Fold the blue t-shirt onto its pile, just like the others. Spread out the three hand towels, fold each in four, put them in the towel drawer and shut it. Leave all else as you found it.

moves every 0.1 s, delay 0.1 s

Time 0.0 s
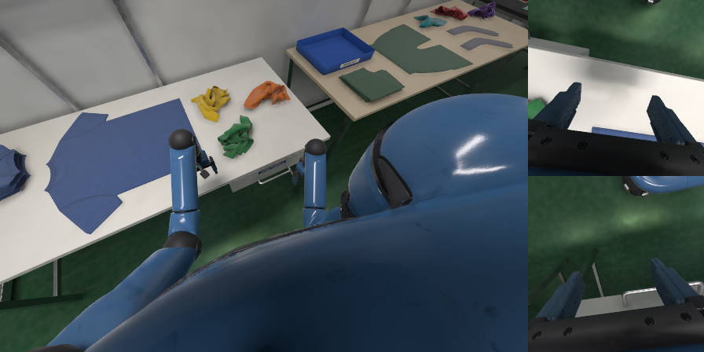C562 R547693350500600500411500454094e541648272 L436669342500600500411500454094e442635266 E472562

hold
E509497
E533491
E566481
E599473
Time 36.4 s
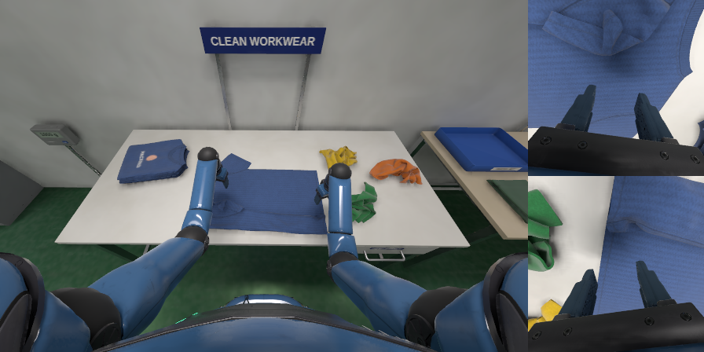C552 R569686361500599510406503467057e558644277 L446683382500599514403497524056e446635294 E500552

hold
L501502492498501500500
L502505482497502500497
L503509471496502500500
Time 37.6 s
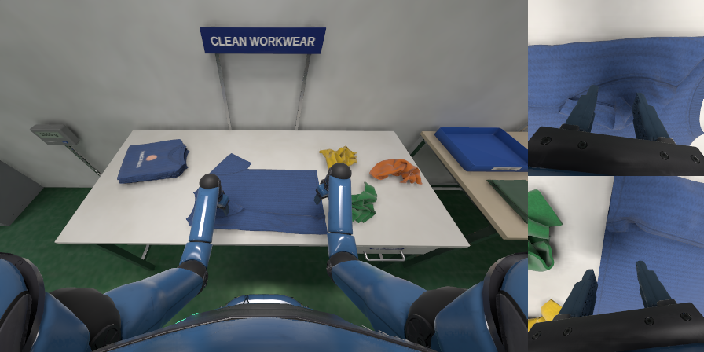C552 R569686361500599510406503467057e558644277 L448700352500600500405500530050e446646273 E500552

L499519496
L501513502
L503506509
L504501514501500500500
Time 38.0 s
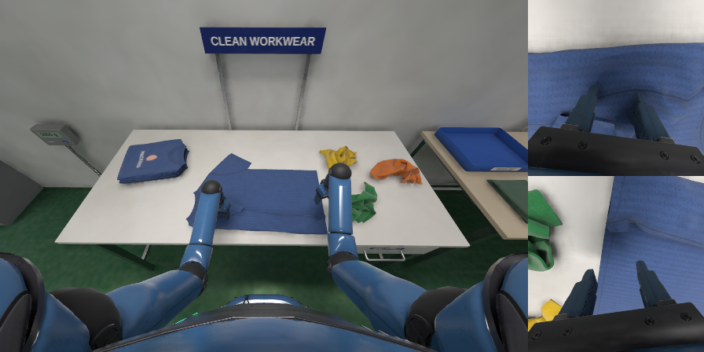C552 R569686361500599510406503467057e558644277 L449707352500600500405500530050e446646271 E500552

L505500516502500500500
L506499519503500500500
L506499520
L507499522502500500500
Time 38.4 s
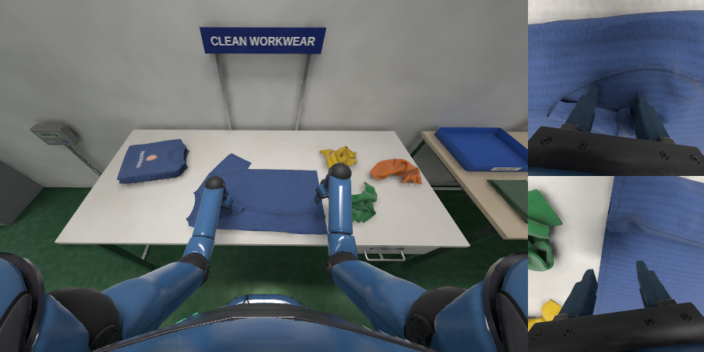C552 R569686361500599510406503467057e558644277 L451707359500600503405499530050e447644277 E500552

L508499524503500500500
L508499525503500500500
L508499525502500500500
L508499525502500500500
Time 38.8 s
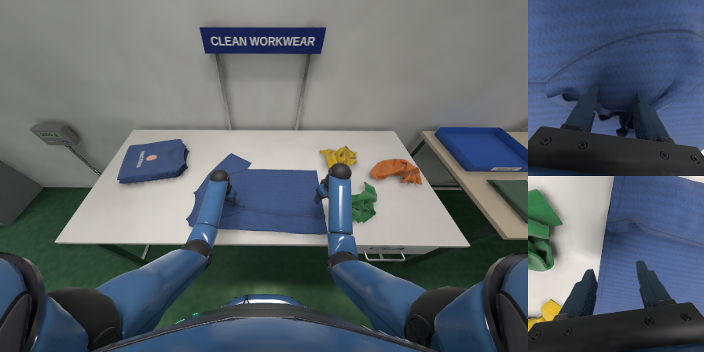C552 R569686361500599510406503467057e558644277 L454707369500600506405498530050e448640286 E500552

L508499525503500500500
L507499524503500500500
L507499524503500500500
L506498523503500500500
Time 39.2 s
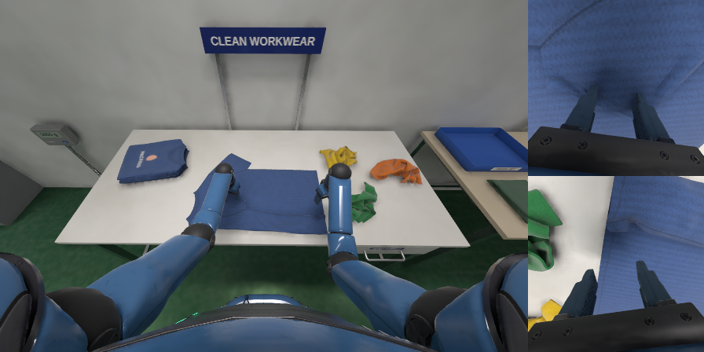C552 R569686361500599510406503467057e558644277 L458707381500600510405497530050e450633296 E500552

L505498521
L503499519502500500500
L501498517503499500503
L499491516504497499500
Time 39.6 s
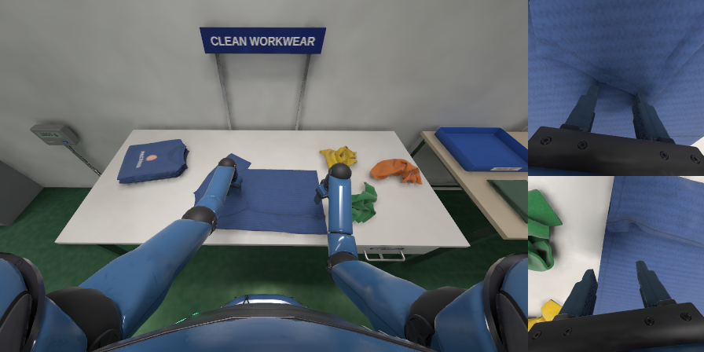C552 R569686361500599510406503467057e558644277 L460707390500599513405496529050e452625306 E500552

L498481516505495499504
L496472515505494499500
L495467513504493499504
L496470511504493498500
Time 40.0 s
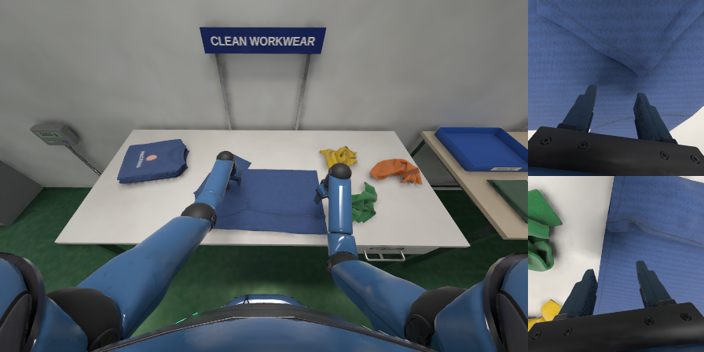C552 R569686361500599510406503467057e558644277 L459697397500598520402496521056e451623308 E500552

L497478508504494499500
L498489503503496500500
hold
hold
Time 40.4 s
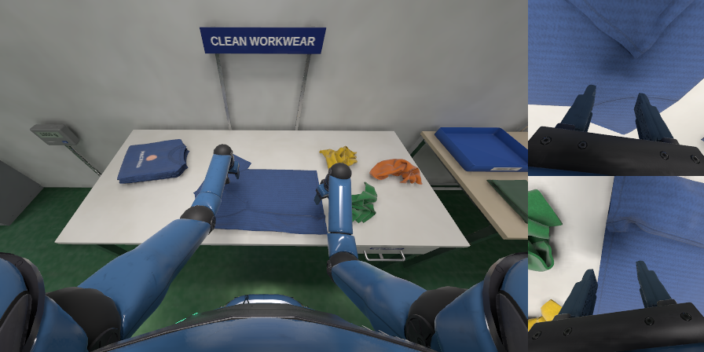C552 R569686361500599510406503467057e558644277 L458689400500597525401496514056e451624306 E500552

hold
B501500500
B505500500
B510500500
B514500500
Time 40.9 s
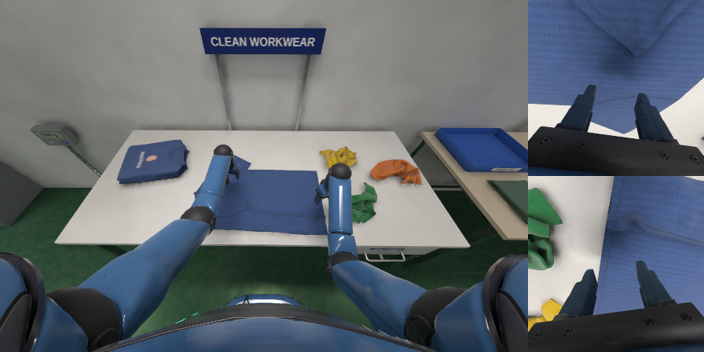C552 R569686361500599511406503467057e558644277 L458689400500597525401496514056e451625306 E500552

B518500500
L500501502 B523500500
B526500500
B528500500
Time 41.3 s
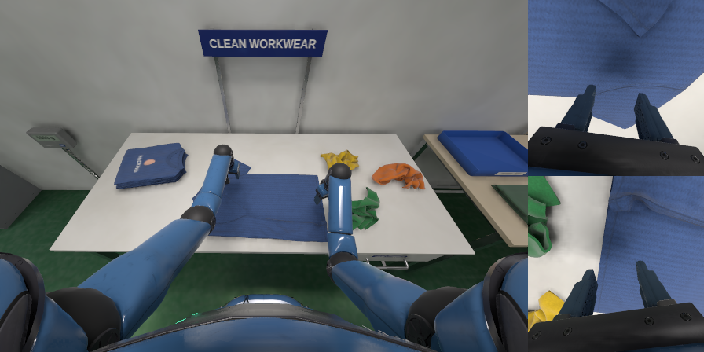C552 R569686361500599510406503467057e558644276 L458689400500597525401496514056e451625305 E500552

B530500500
B531500500
B531500500
B531500500
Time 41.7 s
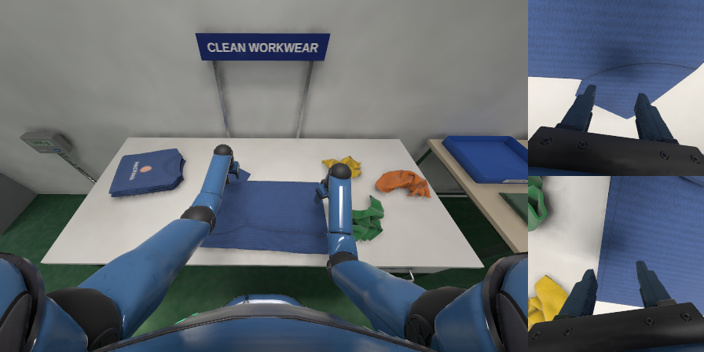C552 R569686361500599510406503467057e558644275 L458689400500597525401496514056e451624305 E500552

B529500500
B527500500
B524500500
B521500500
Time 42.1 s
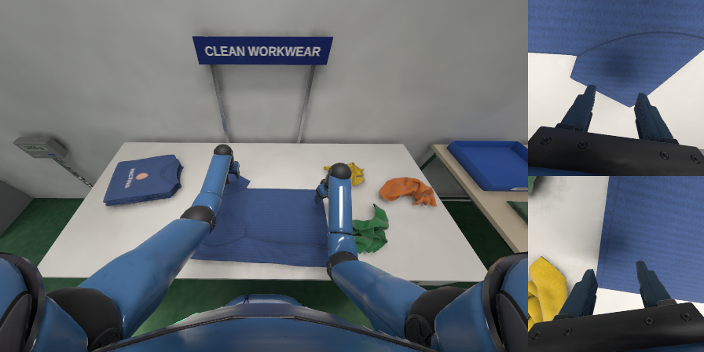C552 R569686361500599510406503467057e558644275 L458690400500597525401496514056e451624304 E500552

B517500500
B512500500
B507500500
hold
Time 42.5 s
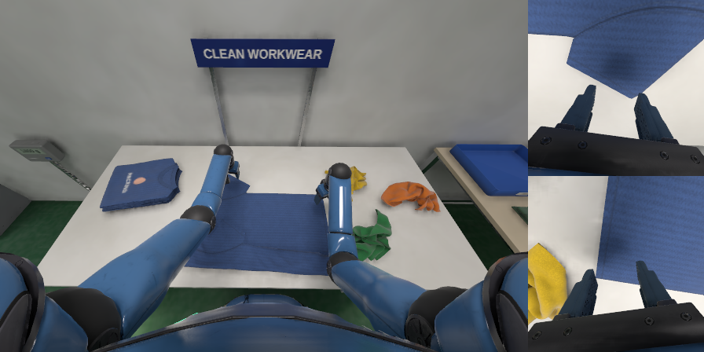C552 R569686360500599510406503467057e558643276 L458690400500597524401496514056e451624305 E500552

hold
hold
hold
hold
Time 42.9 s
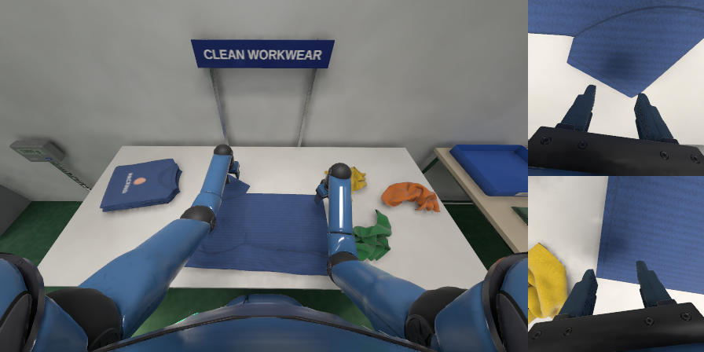C552 R569686361500599510406503467057e558644278 L458689400500597525401496514056e451624307 E500552

hold
R500503500 L500503500
R500509499e500509500 L500509499e500509500
R500517499e500518500 L500516499e500518500
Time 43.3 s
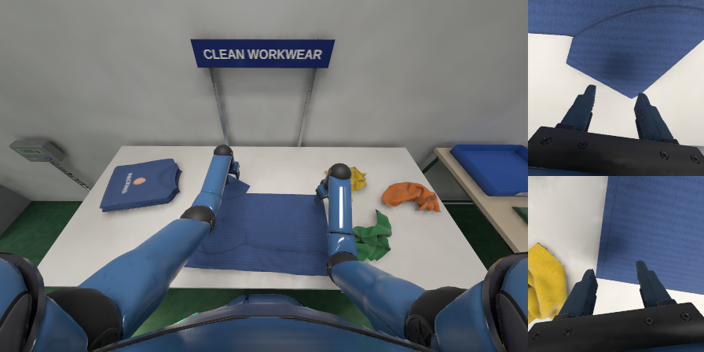C552 R569687361500599510406503467057e558643277 L458690400500597525401496514056e451624306 E500552

R500522500e500522500 L500522500e500521500
R500523501e500521500 L500524501e500520501
R500521501e500520500 L500521501e500520500
R500515500e500520501 L500514500e500521499
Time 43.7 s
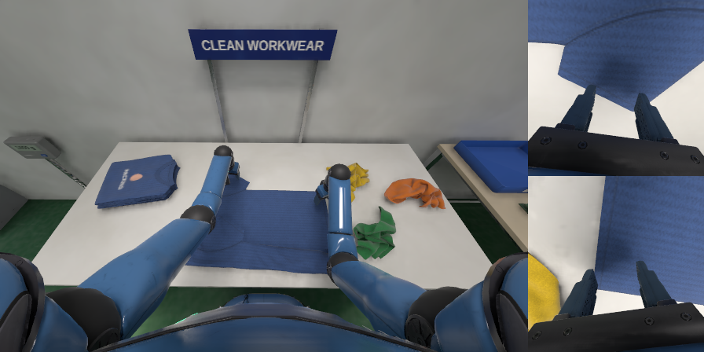C552 R569687361500599510406503467057e558644277 L458691400500597525401496514056e451624307 E500552

Re500512501 L500506499e500513499
R500500499
hold
hold
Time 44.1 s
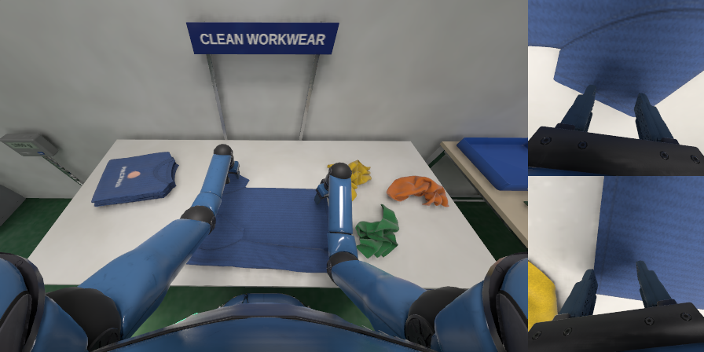C552 R569686361500599510406503467057e558644277 L458689400500597525401496514056e451625306 E500552

hold
R500500501499508500500 L499500502501497500500
R501500502499516501500 L497500503502494499500
R501501504499518501500 L495501505502493499500
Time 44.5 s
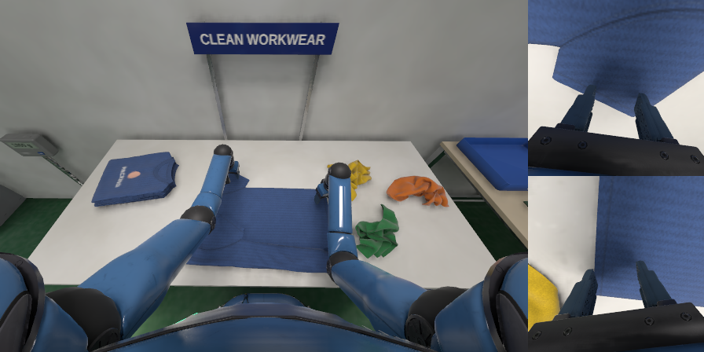C552 R569686361500600510404503472057e558643277 L457689400499597525401496512056e451624306 E500552

R501502506498518501500 L494501507502493499500
R501502509498518501500 L493500509502493499500
R502502511499518501500 L491502509501493500500
R502503511499518501500 L490502510501493500500
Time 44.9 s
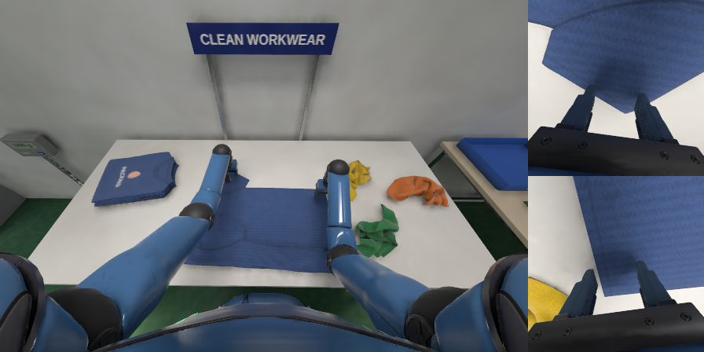C552 R570687364501600507400501500057e558642282 L455690404498596528400498501056e450623308 E500552

R503503511499518501500 L491502510502493499500
R503503512498518501500 L492502509502493499500
R502503512498518501500 L494502508502493499500
R502504511499518501500 L495501507502493499500
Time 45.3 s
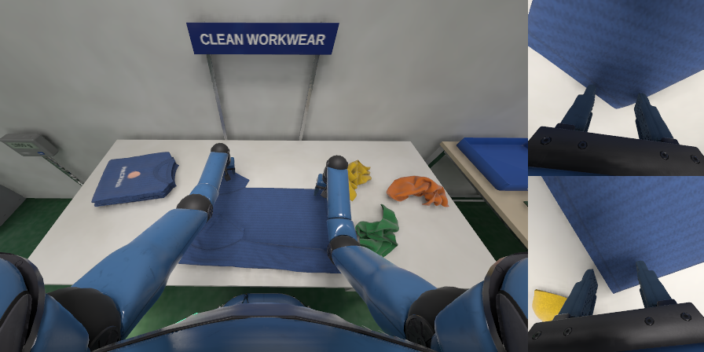C552 R571689370501600504405500531057e559638288 L451691408495595530401499489056e449618312 E500552

R502504511499518501500 L496502504502493500500
R502504510499518501500 L498503503502496500500
R501504508499518501500 L500505501
R501505506499518501500 L500506501
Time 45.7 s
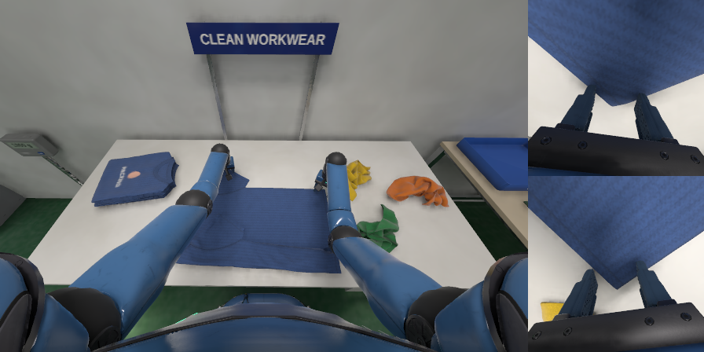C552 R572691374500600501417500556057e560634294 L449693410494595532402500481056e449615314 E500552

R500505505499517501500 L500506500
R500507502499510500500 L500505500
R500508502 L500503500
R500509501500500500500
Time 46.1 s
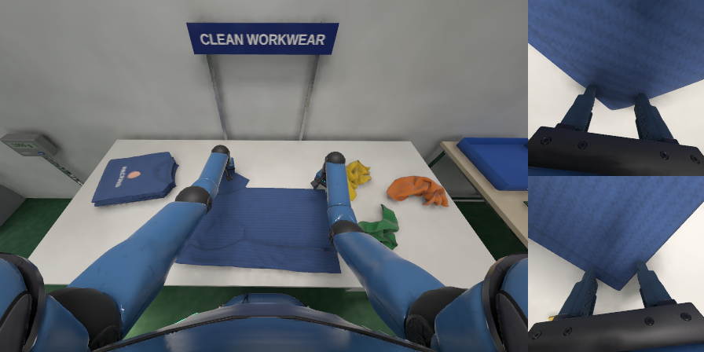C552 R572694376500600500430500571057e561632297 L449694411494594532402500481056e449613316 E500552

R500508501
R500505501
hold
hold
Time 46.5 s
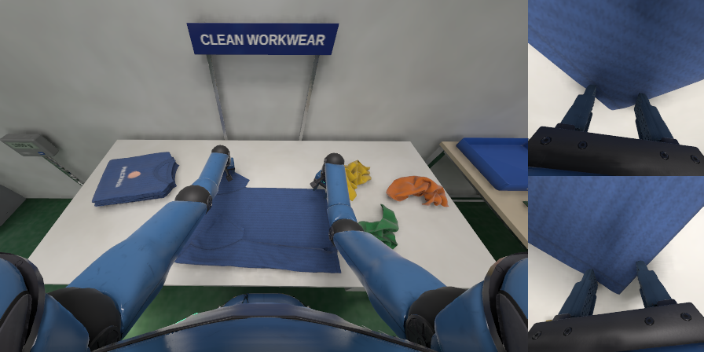C552 R572696377500600500430500571057e561631298 L450694411494594532402500481056e449613317 E500552

R499503500500500500494 L501504499499500500494
R499503499500500500490 L501504498499500500490
R499503499500500501490 L501503498499500500490
R498503499500500501490 L500503498499500500490
R498504498500500500491 L500504497
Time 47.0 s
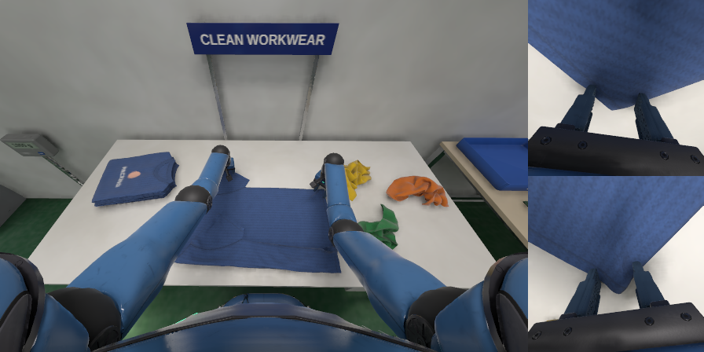C552 R572696377500600500430500571047e561631298 L450694411494595532402500481056e449613317 E500552

R498504498500499500490 L501504497500500500500
L501503497
R498504498500500501492 L500503497499500500490
L500504497499500500490
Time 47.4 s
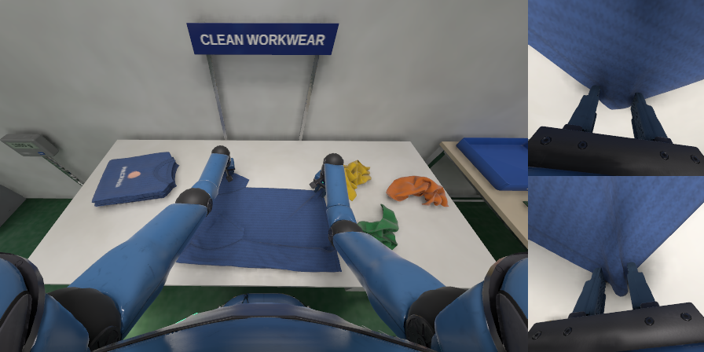C552 R571696376500600500430500571033e560632298 L450694410494594532402500481046e449615316 E500552

R499504498500500500494 L500504498500500500490
R498504498 L501503497499500500490
R498504498500500501494 L501503497499500500490
L501503498500500500490
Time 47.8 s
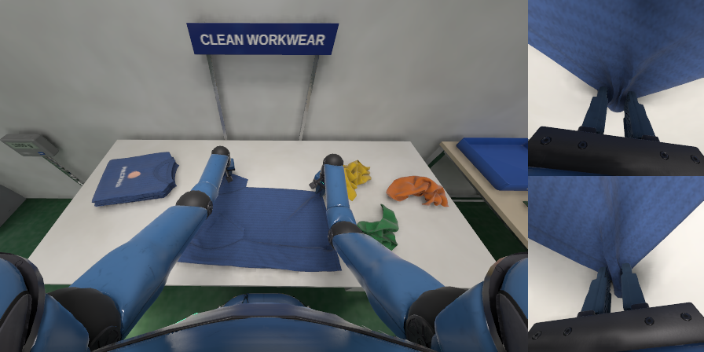C552 R571696376501600500430500571020e560632297 L450694409494595532402500481026e449616315 E500552

R499504498499499500493 L500503498500500500492
R498504498499499500493 L500504498499500500492
R498504498 L500504498499500500495
hold
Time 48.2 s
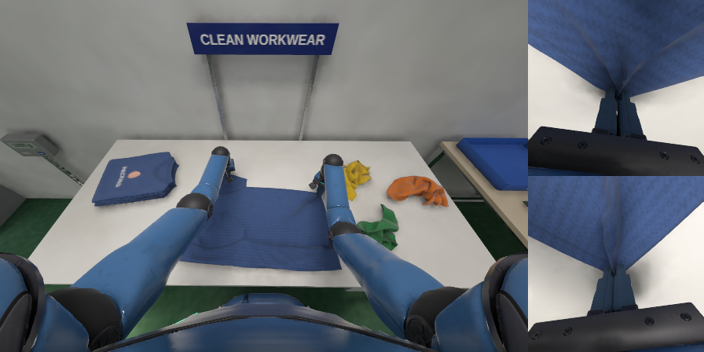C552 R570696376500600500430500571005e560633297 L450694409494594532402500481007e449617314 E500552

hold
hold
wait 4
R499501498501500500500 L500499496
R500498497 L500494494499501499500
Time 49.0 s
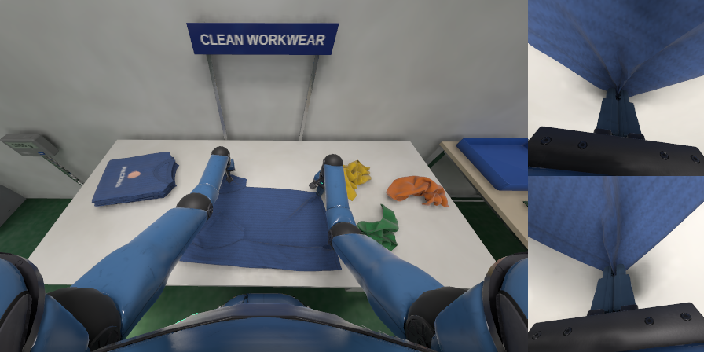C552 R570696375500600500430500571005e560633296 L450694409494594532402500481004e449617313 E500552

R500493495502500500500 L501486492
R500489494503500500495 L500480488500501499500
R500488493 L500478485501501498500
R501488493502500500500 L500477483
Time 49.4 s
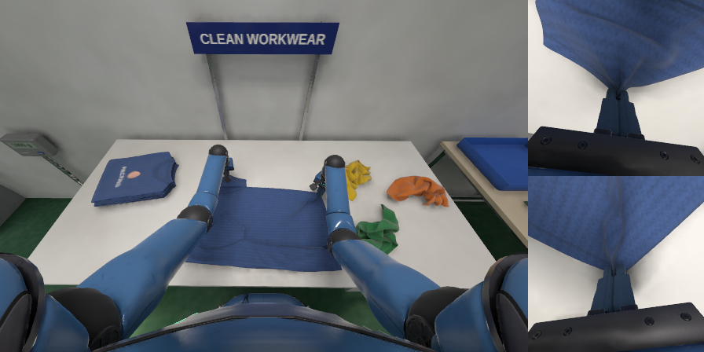C552 R570692373500600504430498571005e559636292 L450688404496595532402502482004e448624306 E500552

R501489492504500500500 L500478482501500499500
R500491492506500500500 L500478481503500499500
R500491491507500500500 L500477477504500499500
R501490490507500500500 L499475473504500500500
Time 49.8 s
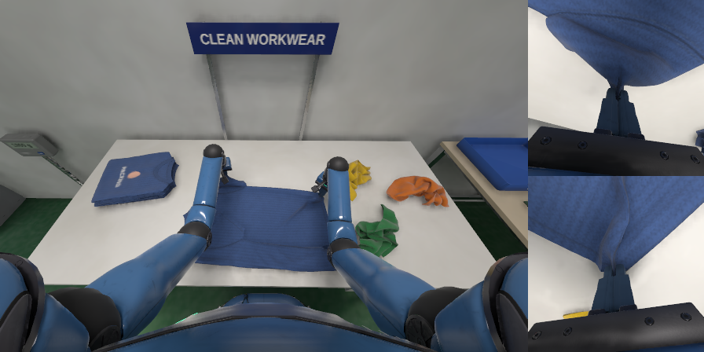C552 R570688369500599511430492571004e559639285 L450678396498593536402505482004e448633297 E500552

R501491489507500500500 L499475471504500500500
R500492488507500500500 L500476469504501499500
R500493488506500500500 L500479469503501499500
R500494488506500500500 L499482470503500499500
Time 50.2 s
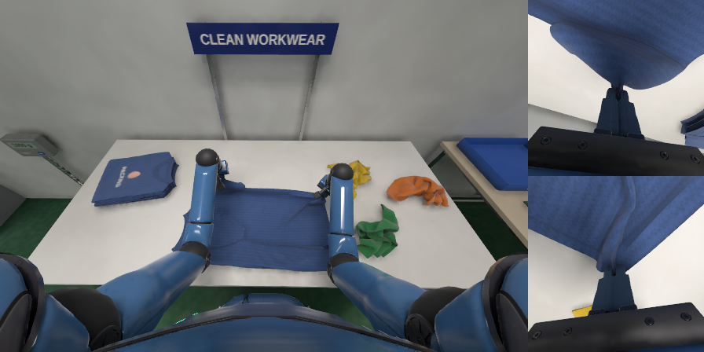C552 R570684365500598521430485570004e558644276 L450667383499591542402507483004e447640285 E500552

R500496488507500500500 L499487471504500499500
R500497488507500500500 L500492472504500499500
R501498488507500500500 L500497474504500500500
R501500488508500500500 L499501476505500500500
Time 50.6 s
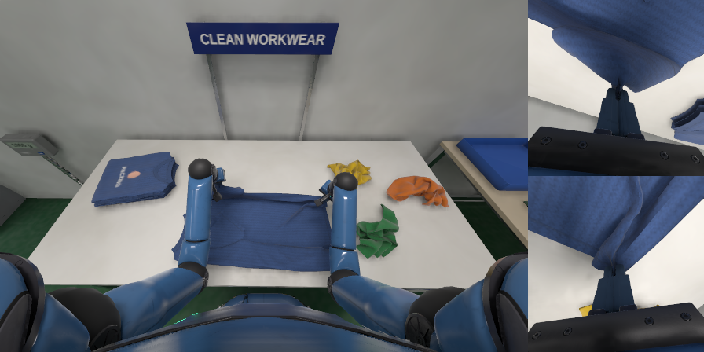C552 R570682359501595531430478568004e557647266 L450662370500588547402509484004e446646273 E500552

R500501488508500501500 L499505478506500500500
R500501488508500501500 L499508478506500500500
R501501487508500500500 L500510478505500500500
R500502487508500500500 L500511479505500500500
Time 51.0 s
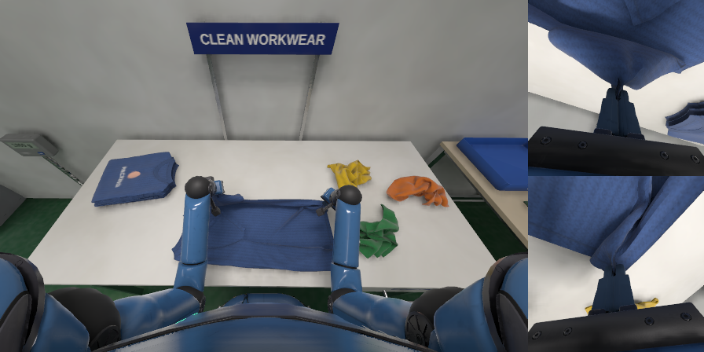C552 R571682354500591543430470565004e555650255 L449664360500584555402510484004e446650258 E500552

R500502488508500500500 L499512480506500500500
R500502488508500500500 L499513481506501500500
R500504487508500500500 L499516480506501500500
R500505487508500500500 L500519479507500500500
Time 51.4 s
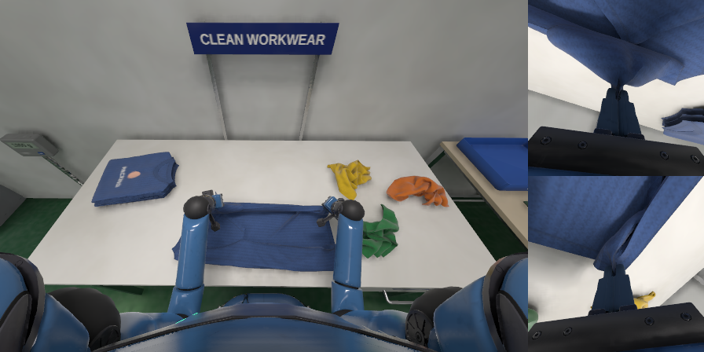C552 R571683348500585553430462560004e553651243 L449670351501579562402512486004e445651242 E500552

R500506486508500500500 L500522479507500500500
R501507487508500500500 L500522480507500500500
R500506490508500500500 L500518484507500500500
R500504494507500500500 L500513490506500500500
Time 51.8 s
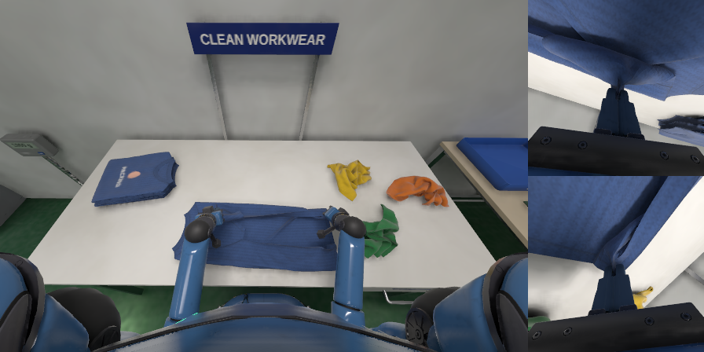C552 R571686343500578563430455555004e550650231 L449679342500572570402513487004e444649225 E500552

R500502497504500500500 L500507495504500500500
hold
hold
hold
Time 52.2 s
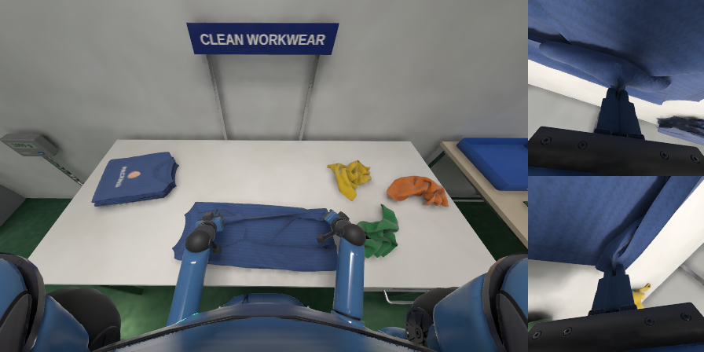C552 R571687341500574567430453553004e548649226 L449682340500568573402514488004e443648218 E500552

hold
hold
R500500498 L500501496
R500501496 L500502492
R500501493 L500502487
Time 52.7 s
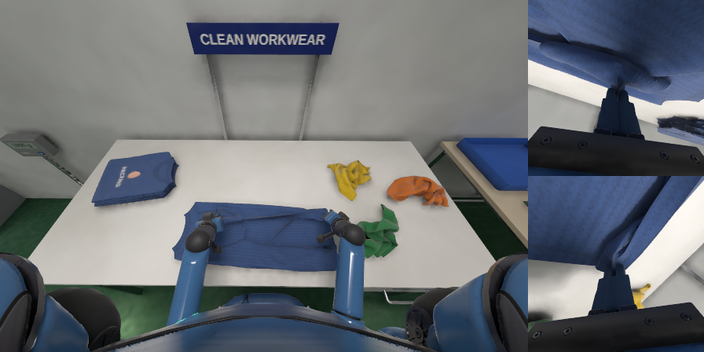C552 R571687341500575567430453553004e548649226 L449682340500568573402514488004e443647217 E500552

R500500491500500500537 L500501484500500500536
R500500489 L500501482
R500499487500500500540 L500500482500500500539
R500498485497498499540 L500499482497500500500
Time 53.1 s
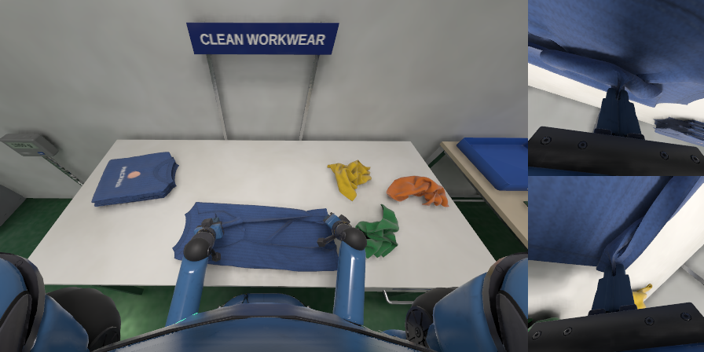C552 R571687337500575566430453553004e547649222 L449683333500569573402513488004e443645211 E500552

R500499483494496497540 L499500482494500500529
R500498483493496497527 L500498484494500500500
R500497483492496497517 L500497486493500499504
R500496485492496497500 L500495489493500500500
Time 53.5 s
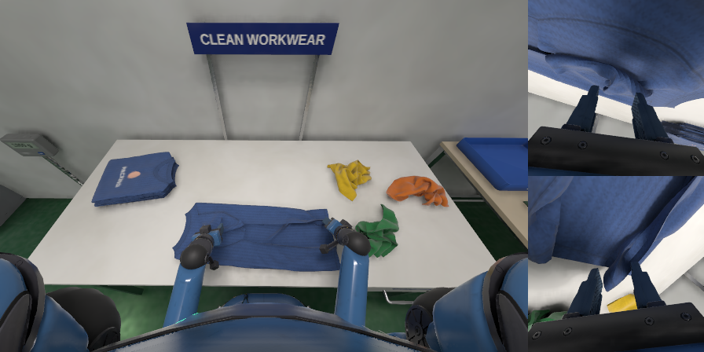C552 R570686330500579561426459553048e545648219 L448682325500573568402512487048e442643206 E500552

R500495488492495497500 L500494492493500500500
R500492490491494496500 L500492496491500500500
R500487491489492496500 L501488500489500500500
R501483493487491496500 L501485502488500500500
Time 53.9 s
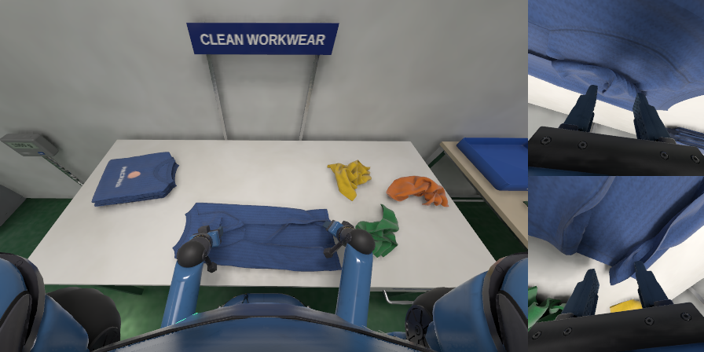C552 R570684324500586551420470552052e546648220 L448680322500581559402511485052e443644208 E500552

R501481494487491496500 L501483503487500500500
R501483495488491496500 L502486503487500500500
R501488496489492497500 L502490501488500500500
R500493497493495498500 L501495500493500500500
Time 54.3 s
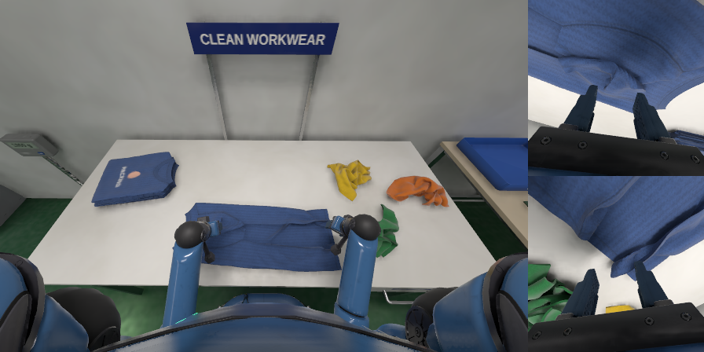C552 R571676321500594534412484544052e549650230 L449673322500590543402508484052e444649222 E500552

R500497499497498499500 L500498500
hold
R500500499
hold
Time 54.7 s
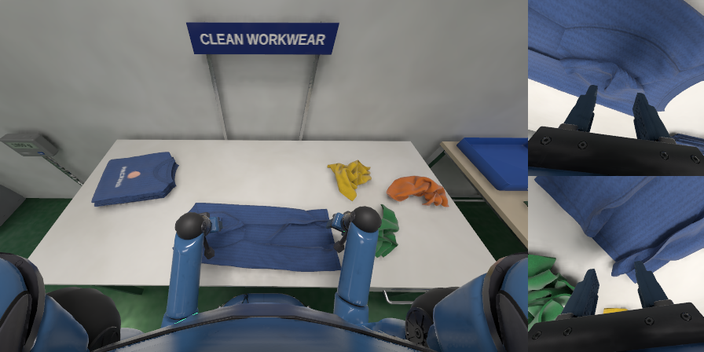C552 R571674321500596528410488541052e551651234 L449672322500593538402507483052e444650227 E500552

hold
R499501506498497500497 L501501506497501500500
R498502512497494499494 L502502513494502501500
R496503522497492498500 L503505524493502501500
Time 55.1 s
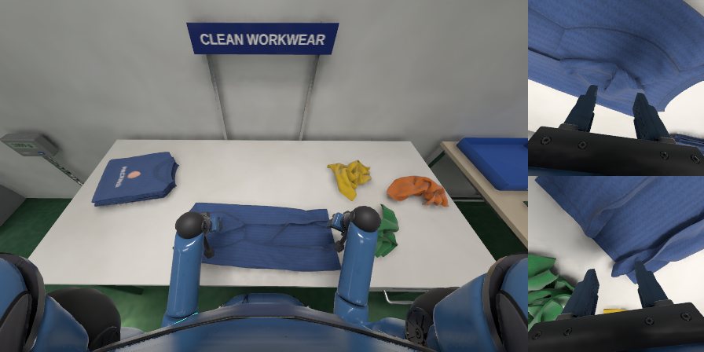C552 R571675322500596526409489540052e551651236 L449672323501593536402507484052e444650230 E500552

R495504530496492498497 L504507533494502500500
R494505535496493499500 L505509539494502500500
R493506537497493499496 L505510541493502501500
R494506535497492498500 L505510540494502501500
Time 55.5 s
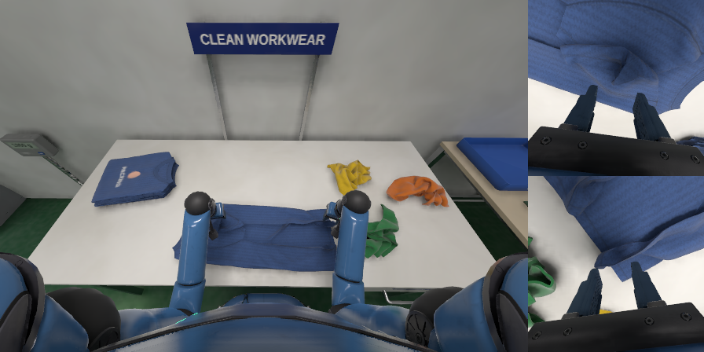C552 R569677333499598521405493529043e554651249 L451675337501596527401504486052e445651248 E500552

R495507532497492498497 L505511536494502501500
R496508525497492499500 L504512528494502500500
R497510518497493499500 L502513520495502500500
R498517511498496499500 L501518511497502500500
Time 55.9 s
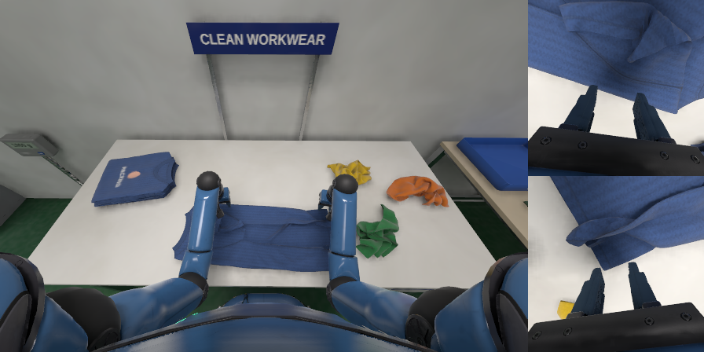C552 R566680347500599515402497518036e556648263 L453680352500599516401502489052e447647267 E500552

R499524506 L500521506
R500524503 L500520503
R501521501 L500517501
R501512500 L500510498
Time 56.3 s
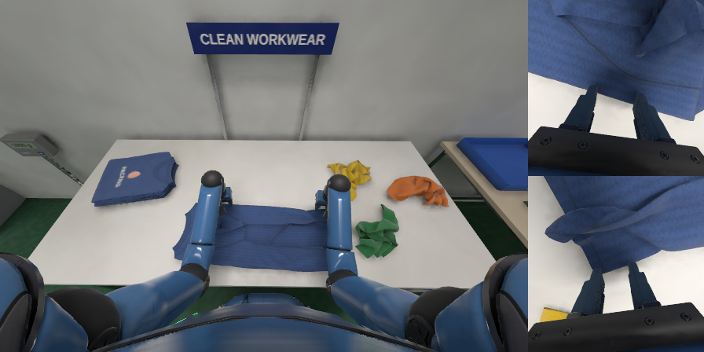C552 R566688351500599513401498514036e556648266 L454688356500599513400502491052e447646270 E500552

R500504498 L499503495
R500500495 L499500490500500500497
R500500492 L499500485500500500496
R500499489 L499499481500500500508
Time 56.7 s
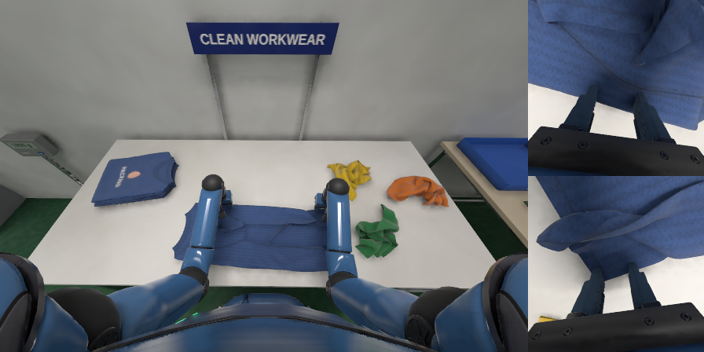C552 R566693350500599514401498514036e556648264 L453692354500599513400502491052e447647267 E500552

R500499488 L499500477
R501500487 L498500474
R501501486 L498500471
R500500485 L498500470
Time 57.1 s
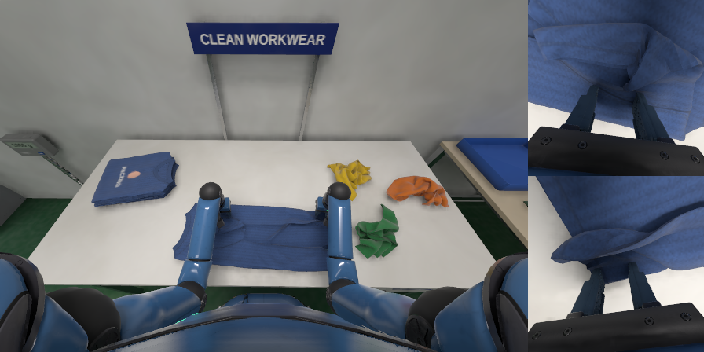C552 R566693345500599514401498514036e555649259 L453692344500599514400502491050e446649258 E500552

R500500484 L498500468
R501500483 L498500467
R501500482 L498500466
R501500482 L498500466
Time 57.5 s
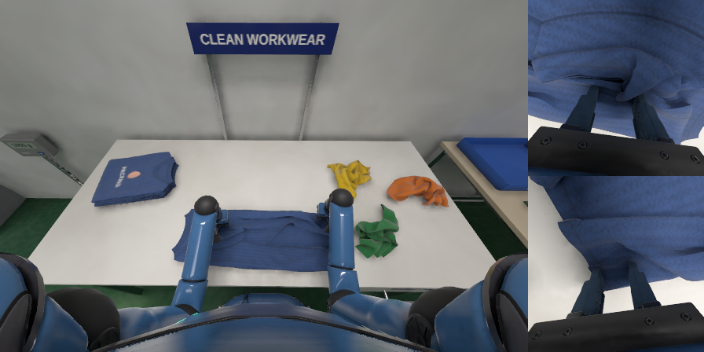C552 R566693338500599514401498514036e555650253 L452692330500599514400502491050e445651245 E500552

R501500483 L498500467
R500500484 L498500468
R500500484 L498500470
R500500485 L498500473
